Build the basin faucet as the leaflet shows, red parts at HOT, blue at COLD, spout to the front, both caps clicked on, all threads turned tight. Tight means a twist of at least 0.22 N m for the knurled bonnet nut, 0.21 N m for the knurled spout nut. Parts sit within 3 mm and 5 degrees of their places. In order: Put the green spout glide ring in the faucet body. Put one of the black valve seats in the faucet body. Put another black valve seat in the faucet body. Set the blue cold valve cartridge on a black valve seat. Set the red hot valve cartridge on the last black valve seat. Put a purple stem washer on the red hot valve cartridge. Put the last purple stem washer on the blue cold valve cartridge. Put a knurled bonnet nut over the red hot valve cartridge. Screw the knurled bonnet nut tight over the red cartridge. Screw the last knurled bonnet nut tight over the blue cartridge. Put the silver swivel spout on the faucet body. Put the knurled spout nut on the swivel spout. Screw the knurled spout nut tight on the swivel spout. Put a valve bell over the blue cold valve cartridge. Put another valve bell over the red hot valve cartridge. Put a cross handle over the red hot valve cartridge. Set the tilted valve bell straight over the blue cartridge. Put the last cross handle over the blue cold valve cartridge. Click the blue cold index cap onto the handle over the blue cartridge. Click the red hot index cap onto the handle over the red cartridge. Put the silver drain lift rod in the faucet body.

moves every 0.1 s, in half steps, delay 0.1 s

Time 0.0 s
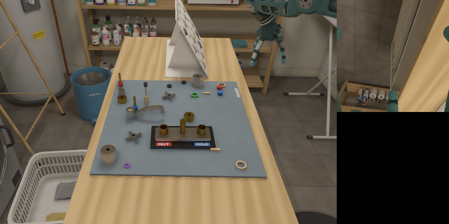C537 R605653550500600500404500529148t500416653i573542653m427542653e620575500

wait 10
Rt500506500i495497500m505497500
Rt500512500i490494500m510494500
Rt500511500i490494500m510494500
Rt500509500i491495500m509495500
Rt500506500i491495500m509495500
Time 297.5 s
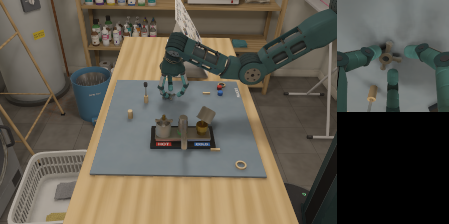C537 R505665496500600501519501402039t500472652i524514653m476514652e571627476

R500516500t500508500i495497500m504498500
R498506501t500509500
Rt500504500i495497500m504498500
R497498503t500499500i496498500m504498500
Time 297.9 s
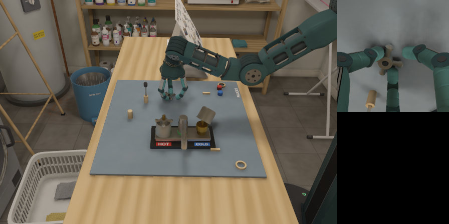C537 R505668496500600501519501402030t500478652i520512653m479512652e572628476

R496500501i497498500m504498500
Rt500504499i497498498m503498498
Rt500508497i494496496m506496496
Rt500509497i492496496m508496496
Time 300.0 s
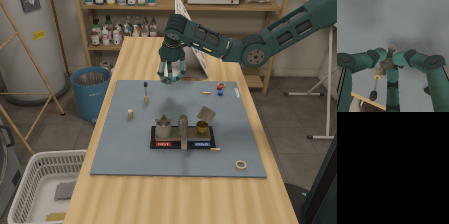C537 R504649496500600501519501402016t500481652i507504647m482510652e571609476

R502472499m510496496e503464500
R500488500m511496496e503478500
R500498500m511497496
Rm511497495
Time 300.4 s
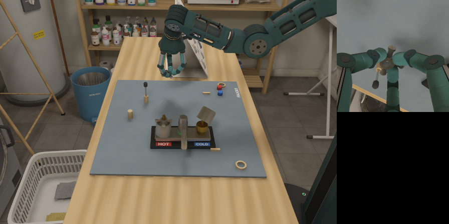C537 R504643496500600501519501402016t500481652i507504647m482510652e571602476

Rm511497495
Rm511497495
R502496499m511497496
R508490485500492500500m511497496
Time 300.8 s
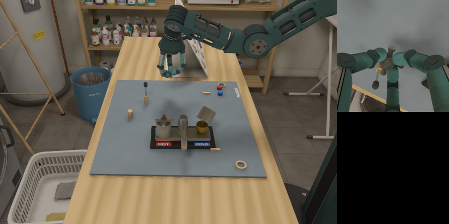C537 R504643496500600501519501402016t500481652i507504647m482510652e571602476

R516482466500482500500m511497496
R525484448500472500500m511497495
R532490435499466498500m511497495
R533494431499464498500m512497495
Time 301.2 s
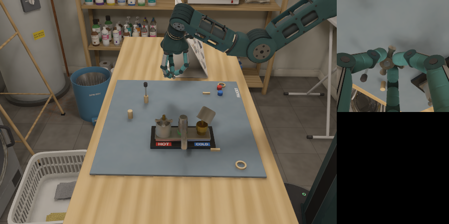C537 R508640488500600500534501406016t500481652i507504647m482510652e576608471

R532496429500464500500m511498496
R531496430500462500500t499508497m511498496
R530496433499462498500t499508497m511498496
R532496435499464498500m512498495
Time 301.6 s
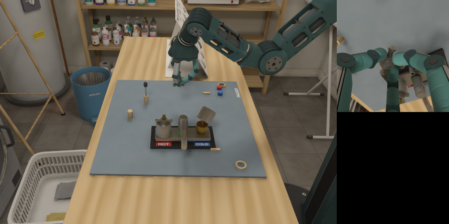C537 R514639474500600501556501417016t500481652i507504647m482510652e582613466

R532496435500464500500m512498495
R530498433498462501500m512498495
R530496433497464500500m512499495
R530496436499464498500t499508496m512499495
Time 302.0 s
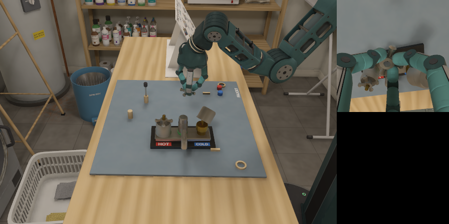C537 R521638460499600500577501437016t500481652i507504647m482510652e589617461

R530496436499462498500t499508496m512499495
R529498437500464500500t499508497m512499496
R527502441500466500500t499507497m512499496
R521512457499472498500t499507497m512499495
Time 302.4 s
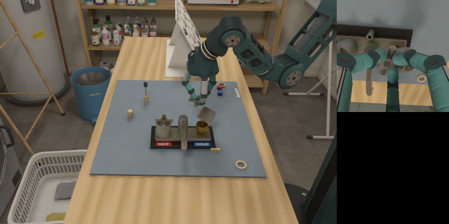C537 R528638445500600500592500461016t500481652i507504647m482511652e594619457

R513518471499482498500t499507497m513499495
R507516486500492500500t499507497m513499495
Rt499507497m512499496
Rt499507497i502501502m512500496
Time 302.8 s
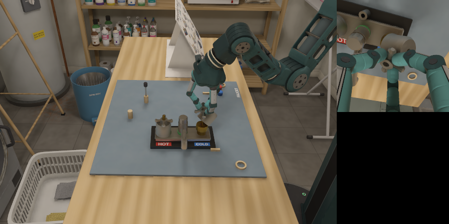C537 R531640438500600500597500475014t500481652i506504646m482510651e597621455

R501504502499500498500t499507497m512500496
Rt499507497m512500496
Rt499507497m512499496
R500502503t499507497m512499496
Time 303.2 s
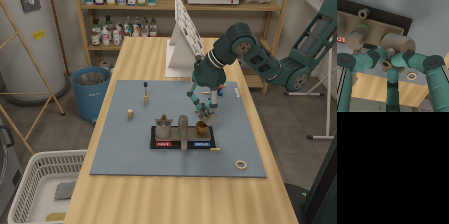C537 R531640438500600500597500475014t500481652i506503646m482510651e597621455

R500488503t499507497m512499496
R500474503t499507497i502502502m512499496
R499466514497504505500t499507497i501500500m512500496
R500466531494506508500t499507497m512500496
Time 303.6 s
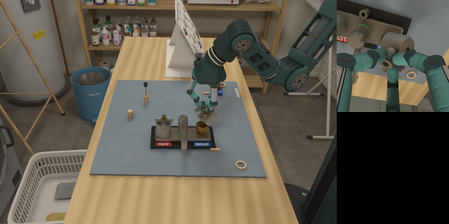C537 R531638438500600500597500475015t500481652i508504648m482510651e596620455

R500486560489512512500t499507497m512500496
R501512585484518516500t499507497m512500496
R501530595484522518500t499507497m512500496
R501538595485522520500t499507497m512500496
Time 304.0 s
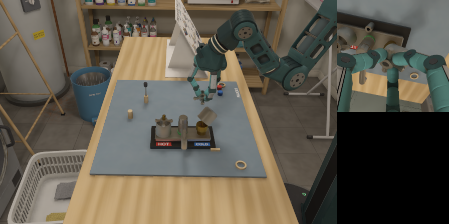C537 R531635450491599492594506466015t500481652i508504647m482510651e599624462

R501550585485520520500t499507497m512500496
R500564572488516520500t499507497m513500496
R502576553489510522500t499507497m513500496
R503584534489506522500t499507497m512500496
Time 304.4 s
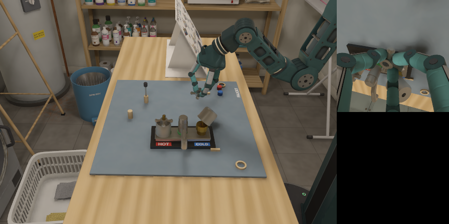C537 R530646469475595484586515452015t500481652i508504647m482510652e615630472

R503574519492504515500t499507497m512500496
R502558506495502509500t499507497m512500495
R500532500498500507500t499507497m512500496
Rt499507497m512500496
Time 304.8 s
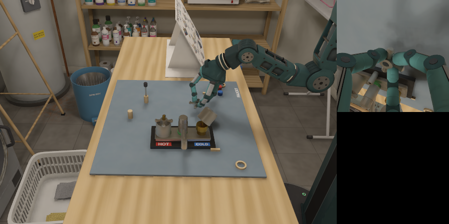C537 R530662474463590478583521448015t500481652i508504647m483510652e629633473

Rt499507497m511500496
R500500500t499507497m512500496
R500500500502500499500t499507497m512500496
R499504498505500493500t499507497m512500496
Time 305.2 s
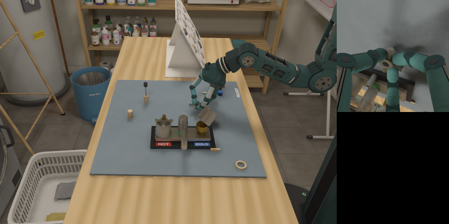C537 R530663474462590478582522448015t500481652i508504647m483510652e630633473

R496510498508500485500t499507497m512500496
R493516498512500480500t499507497m512500496
R495518497514500476500t499507497m512500496
R497514497512500480500t499507497m512500496
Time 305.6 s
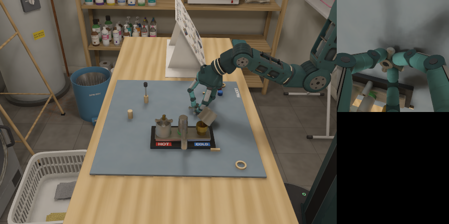C537 R530666473473595485585516449015t500481652i508504647m482510652e625632473

R497510500508500485500t499506498m509499497
Rt500502499m504500499
R500500500t500499500m499500500
Rt500499500i501501500
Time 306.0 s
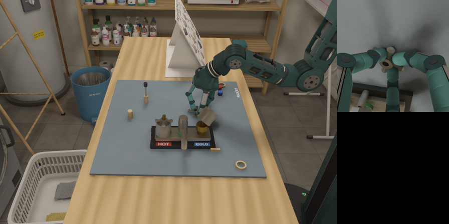C537 R529668473482598490586510450016t500481652i508504647m482510652e619631472

Rt500499500i502501501m498501500
R499496498t500498499i503502500
Rt500495500i506504501m496502500
R500498500i510506503m496502500
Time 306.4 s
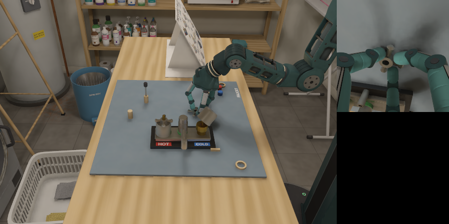C537 R529667473482598490586511450020t500478652i510506648m480511652e619631472

Ri510506504m498501500
Ri508505503
Rt500499500i505503502
R500496500
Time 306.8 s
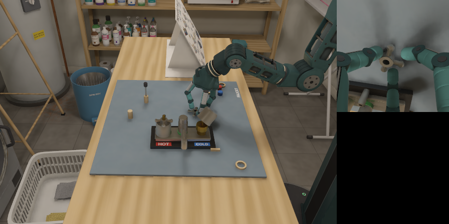C537 R529667473482598490586511450033t500474652i520512651m478513652e619631472

R500478500i502501501
R502454499498504504500t500497500i503502500m498501500
R503434497496510514500t500492500i508505500m493504500
R506422492492516522500t500487500i512507500m488507500
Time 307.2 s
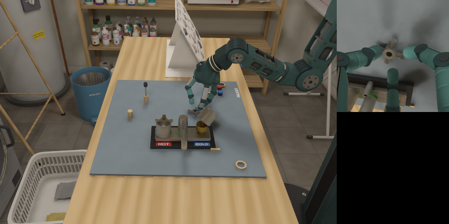C537 R529660473479597489584513448037t500472652i523513652m477513652e618631472

R512416480488518526500
R516416463485516528500
R525438440485510528500
R532464419483504530500
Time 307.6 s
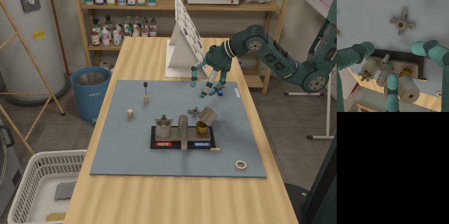C537 R532642467458589484573524436062t500461652i534520652m466520652e622632472

R535486411482500528500
R537498410480498527500
R530508426484498521500
R520514449487498516500
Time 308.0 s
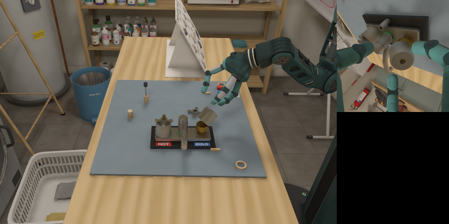C537 R539639447440576474568530433063t500460652i534520652m465520652e637633473

R510512474492498509500
R502506490
hold
hold
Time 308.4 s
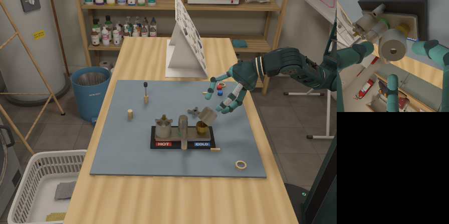C537 R541641442436571470566531432063t500460652i534520652m465520652e642633476

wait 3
R498500501
hold
R498500501
hold
hold
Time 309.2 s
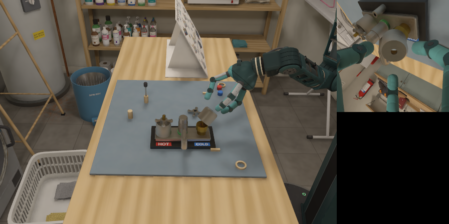C537 R541641442436571470567530432063t500460652i534520652m465520652e642633476

R496508498500500497500
R490516498499500496500
R485520494
R482522491
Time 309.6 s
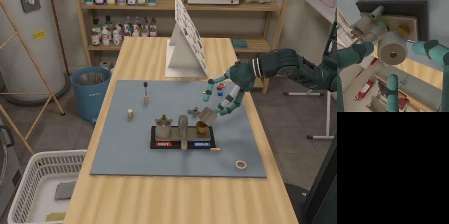C537 R539643442438572469567529432063t500460652i534520652m465520652e641633475

R485518492
R489514493t500502500i498499500m502499500
R495508497t500508500i493496500m507496500
Rt500512500i490494500m510494500
